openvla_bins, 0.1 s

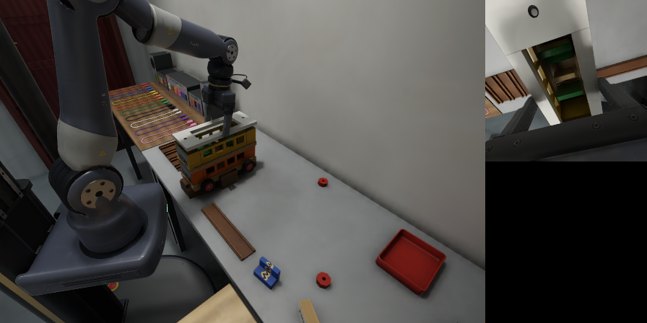R -84 -115 760, -13 85 52, 60 48 -64, 99. Base. Camera 594, -2 -79 -62

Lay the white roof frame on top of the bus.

128 130 129 128 128 128 208 128 128 128
